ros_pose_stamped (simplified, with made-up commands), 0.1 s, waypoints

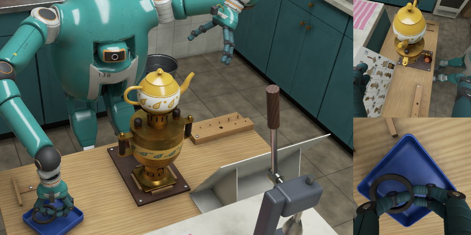R 578 -367 33, 1 0 -100, 26 96 1, 2, tips 0 -11 129, 12 8 130, -12 8 130. L 484 185 470, 9 -54 -83, -99 -17 0, 126, tips 0 88 138, 12 -87 138, -12 -87 139. Base. Camera 1564 -532 1163, -69 40 -60, 45 89 7
right_pose: {position: {x: 0.5780, y: -0.3669, z: 0.0328}, orientation: {x: 0.133, y: 0.991, z: 0.002, w: 0.004}}
right_gripper: {position: 0.0018}
right_thumb: {thumb_x: 0.0000, thumb_y: -0.0108, thumb_z: 0.1292}
right_index: {index_x: 0.0115, index_y: 0.0082, index_z: 0.1299}
right_middle: {middle_x: -0.0115, middle_y: 0.0079, middle_z: 0.1304}
left_pose: {position: {x: 0.4842, y: 0.1851, z: 0.4695}, orientation: {x: 0.731, y: -0.619, z: 0.220, w: 0.186}}
left_gripper: {position: 0.1261}
left_thumb: {thumb_x: 0.0000, thumb_y: 0.0881, thumb_z: 0.1377}
left_index: {index_x: 0.0115, index_y: -0.0874, index_z: 0.1382}
left_middle: {middle_x: -0.0115, middle_y: -0.0867, middle_z: 0.1388}
base: {forward: 0.0000, left: 0.0000, turn_left: 0.000}

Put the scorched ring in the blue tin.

right_pose: {position: {x: 0.5785, y: -0.3669, z: 0.0075}, orientation: {x: 0.133, y: 0.991, z: 0.001, w: 0.006}}
right_gripper: {position: 0.0000}
right_thumb: {thumb_x: 0.0000, thumb_y: -0.0068, thumb_z: 0.1271}
right_index: {index_x: 0.0115, index_y: 0.0051, index_z: 0.1280}
right_middle: {middle_x: -0.0115, middle_y: 0.0039, middle_z: 0.1274}
left_pose: {position: {x: 0.4843, y: 0.1848, z: 0.4695}, orientation: {x: 0.728, y: -0.622, z: 0.220, w: 0.186}}
left_thumb: {thumb_x: 0.0000, thumb_y: 0.0891, thumb_z: 0.1365}
left_index: {index_x: 0.0115, index_y: -0.0871, index_z: 0.1384}
left_middle: {middle_x: -0.0115, middle_y: -0.0868, middle_z: 0.1387}
base: {forward: -0.0002, left: -0.0005, turn_left: 0.000}
